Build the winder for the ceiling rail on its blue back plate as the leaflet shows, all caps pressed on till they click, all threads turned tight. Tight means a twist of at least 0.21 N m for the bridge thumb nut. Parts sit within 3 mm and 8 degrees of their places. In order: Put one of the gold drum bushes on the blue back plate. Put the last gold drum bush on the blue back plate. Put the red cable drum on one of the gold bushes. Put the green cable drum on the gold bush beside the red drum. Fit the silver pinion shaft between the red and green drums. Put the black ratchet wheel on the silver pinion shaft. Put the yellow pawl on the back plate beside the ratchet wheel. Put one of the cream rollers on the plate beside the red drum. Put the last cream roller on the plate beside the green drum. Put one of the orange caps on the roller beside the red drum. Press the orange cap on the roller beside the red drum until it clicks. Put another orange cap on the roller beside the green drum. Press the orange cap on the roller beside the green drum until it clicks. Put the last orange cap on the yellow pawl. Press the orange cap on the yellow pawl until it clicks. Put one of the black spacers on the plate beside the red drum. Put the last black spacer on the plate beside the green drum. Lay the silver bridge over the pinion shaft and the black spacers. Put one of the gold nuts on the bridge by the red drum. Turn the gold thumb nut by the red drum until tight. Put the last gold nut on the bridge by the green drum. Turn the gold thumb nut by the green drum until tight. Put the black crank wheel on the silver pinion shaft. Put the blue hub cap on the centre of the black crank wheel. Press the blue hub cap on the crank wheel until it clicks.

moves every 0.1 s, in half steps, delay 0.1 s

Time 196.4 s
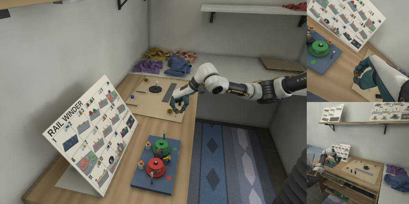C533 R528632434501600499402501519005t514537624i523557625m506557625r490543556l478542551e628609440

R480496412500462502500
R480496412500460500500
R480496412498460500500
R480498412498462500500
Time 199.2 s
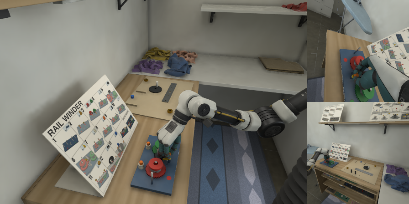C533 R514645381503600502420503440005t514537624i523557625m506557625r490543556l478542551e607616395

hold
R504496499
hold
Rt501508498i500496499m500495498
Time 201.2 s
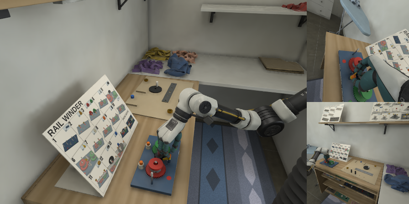C533 R514641381500600501420500440017t515531624i524563625m506563625r490540566l479539559e607616396

Rt500504500i500497500m500495500
hold
Ri500496500m500495500
Rt500503500i500496500m500495500
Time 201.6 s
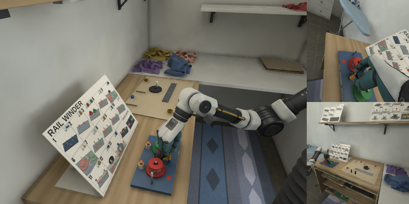C533 R513641381500600500420500440009t515534624i524560625m506558625r490540566l479539559e607616396

Ri500496500m500495500
Rt500503500i500496500m500495500
Rt500503501i500496501m500496500
Rt500503501i500496501
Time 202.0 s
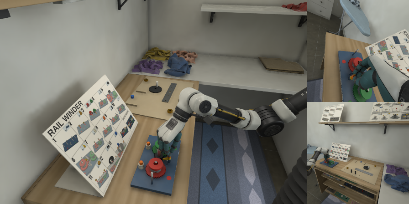C533 R513641381500600500420500440001t515537624i524555626m506552625r490540566l479539559e607616396

Rt500504500i500495500
Rt500502499i499497499
R502498500t500509497i498494498m500496498r500500499l500501499
Rt501518493i497491496m499492495r500500497l500501498
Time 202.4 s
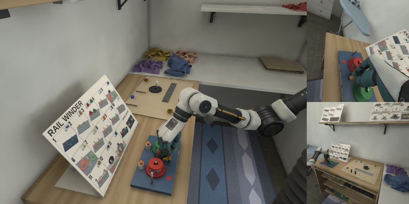C533 R513641381500600500420500440000t515541624i523551625m506550625r490540566l479539559e607616396

R502500498t502519492i498490496m499491495l501500497
R502506498t501509497i499495498m500496498r500500497l501501497
R504512497t501501500i500499500m501500500r500500497
R504514499r500500497l500500498
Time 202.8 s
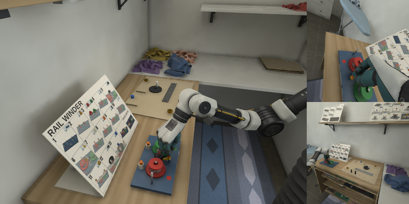C533 R513643381500600500420500440000t515542624i524550625m506549624r490540562l479540555e607616396

R504514499t501507498i499496498m500498499r500501498l500500498
R504514497t502517493i497491496m499493497
Rt503526487i496487494m499489494r500501498l500501499
R504512497t503523489i496488495r500501498l500501498
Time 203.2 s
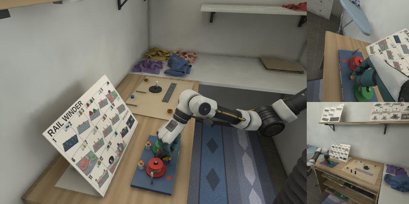C533 R513643382499600501420500440000t515544623i524549625m505548624r490541560l479540554e607616396

Rt502517493i497491496m500492496r500501498
R501508496t502510496i497494498m501495498
R502496498t501505498i499497498m501498499r499500500l500500501
R504482497t500503499i499498499m500499500r500500502
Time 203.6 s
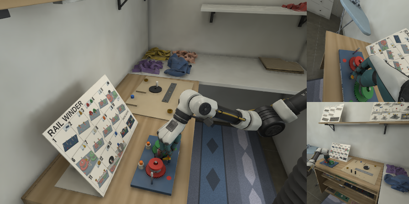C533 R513643382500600501420500440000t516544623i524550626m506547624r490542558l478541552e608616396

R504460497t500499500i500501500m500503501l500500502
R502442498t500491501i500509501m500511501r500500502l501498505
R502446498t499486501i501513501m500515501r500497504l500499503
R502460498t499487501i500513500m500514501r500497504
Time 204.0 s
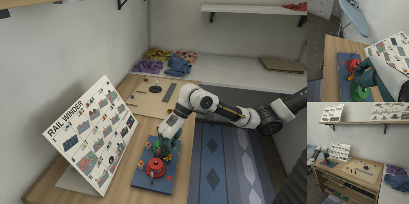C533 R513636381500600500420500440002t516538624i524555626m506555625r490541561l479540556e606615396

R502476498m500508500r500499503l500500502
hold
R502496500r500501501
Rr500501501l501500501
R502496502500502500500t500497500i500503500m500503500r500501501
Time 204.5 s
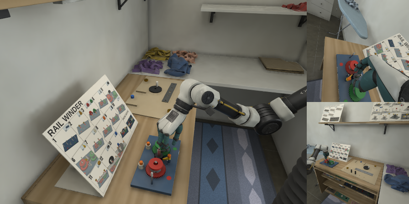C533 R513632381500600500420500440023t515528625i524566626m506566625r490540565l478540558e604613396

R507496517500508500500
R511496537500516500500r500500501l500499501
R517498562500524500500
R520498578500532500500
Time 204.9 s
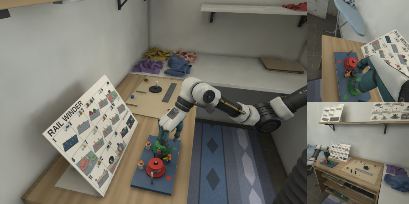C533 R515632387500600500416500446028t515525625i524569626m506569625r490540566l479539559e606614400

R525498589500536500500
R523496591500536500500
R523496591500538500500
R523496589500538500500
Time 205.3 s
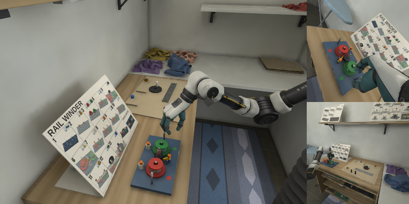C533 R519632408500600500404500473028t515525625i524569626m506569625r490540566l479539560e615615418

R525498591500538500500
R525496591500536500500
R523496593500538500500
R523496591502538500500
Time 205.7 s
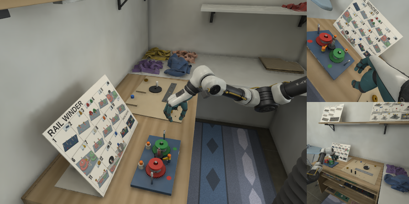C533 R524632428500600499400500500028t515525625i524569626m506569625r490540566l479539560e623611434

R523498589502536500500
R523496591502536502500
R523496591500538500500
R523496591500538500500
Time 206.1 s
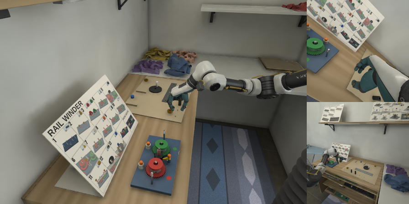C533 R528632447500600500404500527028t515525625i524569626m506569625r490540566l479539560e631603447

R523496591500538500500
R523498591500538500500
R523496589502536500500
R523496591502536500500
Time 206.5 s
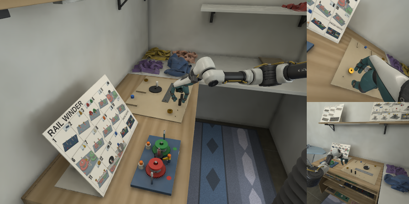C533 R533632467500600499415500552028t515525625i524569626m506569625r490540566l479539560e635593456

R523496589500538500500
R523502583500536500500
R519520568502528500500
R513538546502518500500
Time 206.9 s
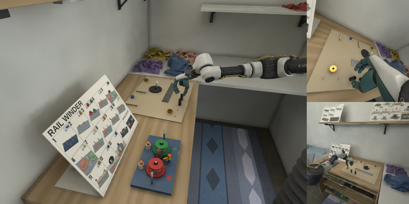C533 R537633483500600499429501570028t515525625i524569626m506569625r490540566l479539560e636587460

R506544521500510500500
R503538506
R502522498
hold
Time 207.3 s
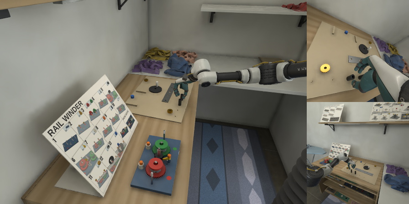C533 R537642488500600499433501575028t515525625i524569626m506569625r490540566l479539560e635594455

hold
hold
R502512498t500502500i500498500m500499500
R500528500t501506499i499496499m500497499r500500499l500500499
R500536500502498500500t500502500i500497500m500497500r499500500l500501500
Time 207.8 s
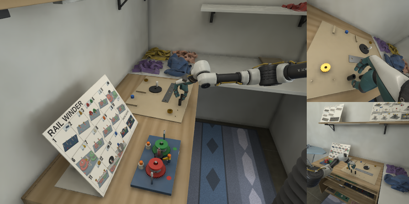C533 R537643488500600499433500575028t515526625i524568626m506569625r490540566l479539560e635595455

R502530498t500505499i500497499m500498499r500500499
R502516498502500502500t500499500i501500500m500499500r500500501
R502504498i500501500
Rl500499500
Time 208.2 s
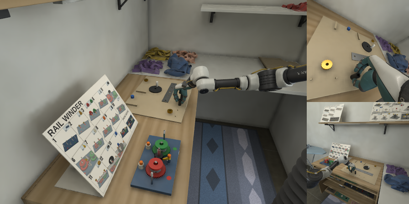C533 R537650488500600500433500574021t515530624i524565625m506566625r490540566l478540560e634600451

Rt500503500i500496500m500496500
Ri500495500
Rt500504500i500495500m500496500r500500499
Rt500503500i500495500m500496500
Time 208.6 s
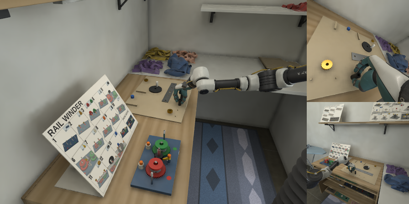C533 R537650488500600501433499574017t515531624i524562625m506563625r490540567l478539560e634600451

Rt500503500i500495500m500496500
Rt500501500i500494500m500496500
Ri499499500m501500500
Rt500507498i499498499m500498499r500501499l501501499
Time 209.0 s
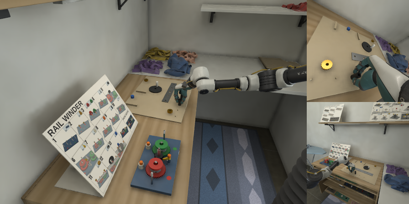C533 R537650488500600501433499574011t515532625i525558626m506559625r490540566l478539560e634600451

Rt501513496i498496498m500496498r500500497l501501497
Rt501515495i499493497m499494497r500500497
R502492498t501513496r500500497l501500497
R502474498i499492497m500493497r500500497
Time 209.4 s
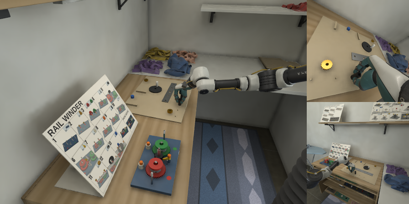C533 R537650488500600501433499574009t515534624i524557625m506559625r490540563l479540557e634600451

R502450498t502513496r500500497l500500498
R504420497i498493498r500500497l500500498
R504402497
R504412499r500501497l500501498
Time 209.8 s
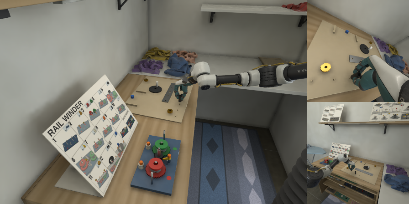C533 R537642488500600501433499574008t515534624i525557625m507558625r490540560l479540554e635594456

R502436498
R502466498
R502486498r499501499l500501499
hold
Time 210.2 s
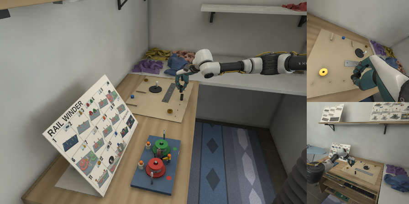C533 R537628488500600501433499574008t515534624i524557626m507558625r490541557l479541552e636583462

hold
R496496478500494500500r500501499l500501499
R487496454500488500500
R478496425500482502500
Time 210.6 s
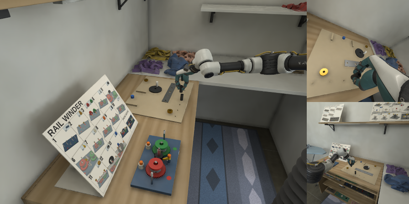C533 R537628487500600501432499573008t515534624i524557626m507558625r490542556l478542551e636583461

R472496403500478502500
R470496394500474502500
R468496392500474502500
R468496392500474500500
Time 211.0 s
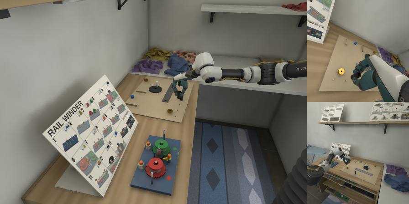C533 R530628466498600501420498560008t515534624i524557626m507558625r490542556l478542551e630599450

R468496392500474500500
R468496392500472502500
R468496392498474502500
R470498392498474502500
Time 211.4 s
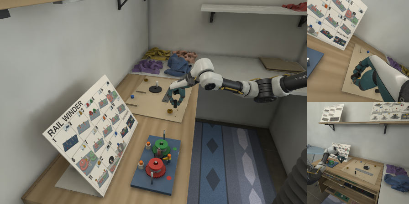C533 R523628443498600500410498543008t515534624i524557626m507558625r490542556l478542551e621610433

R468498392500474502500
R470498392500472502500
R470496390500472502500
R470496392500474502500
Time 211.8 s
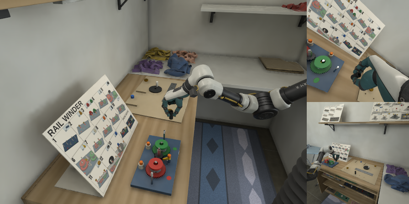C533 R516628420497600500403497525008t515534624i524557626m507558625r490542556l478542551e613616413

R468496394500474502500
R468496394500474502500
R470496392500474502500
R470496392500474502500
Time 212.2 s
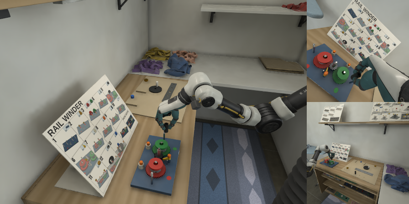C533 R510628401496600499400496508008t515534624i524557626m507558625r490542556l478542551e608616399

R470496392500474502500
R470496392502474502500
R470496392503472504500
R471496396501474504500
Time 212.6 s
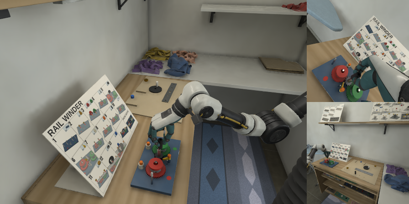C533 R502628375495600500401495487008t515534624i524557626m507558625r490542556l478542551e601610378

R472500403500476502500
R481508428500482502500
R490516455500490502500
R499512482498496502500
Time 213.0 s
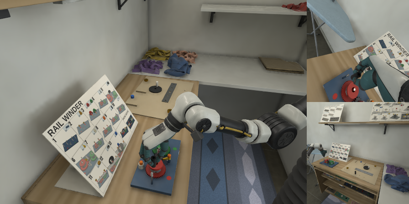C533 R497630358494600500404494472008t515534624i524557626m507558625r490542556l478542551e598605370

hold
hold
R502496500
hold
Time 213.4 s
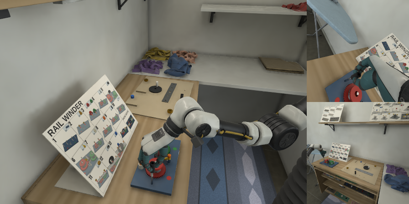C533 R497631356494600499405493471008t515534624i524557626m507558625r490542556l478542551e599605370

R502502498
R500508498
R502512500
R502512500
